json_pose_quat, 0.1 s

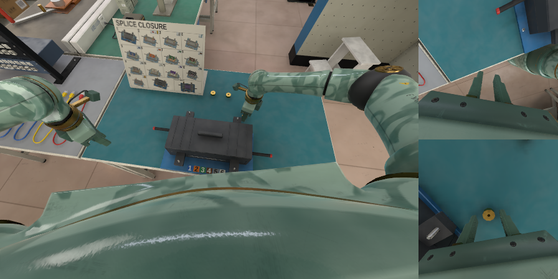R 475 -227 29, 0 0 -100, 85 -53 0, 49. L 331 329 184, 1 -1 -100, -77 -64 0, 24. Base. Camera 104 -6 615, 40 -4 -92, -10 -99 0
{"right": {"position": [0.475, -0.227, 0.029], "rotation": [0.001, -0.873, -0.487, -0.003], "gripper": 0.049}, "left": {"position": [0.331, 0.329, 0.184], "rotation": [0.002, 0.906, -0.422, 0.005], "gripper": 0.024}, "base": [0.000, 0.000, 0.000]}

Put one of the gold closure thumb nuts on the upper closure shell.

{"right": {"position": [0.476, -0.227, 0.018], "rotation": [-0.001, -0.873, -0.487, -0.005]}, "left": {"position": [0.331, 0.330, 0.183]}}
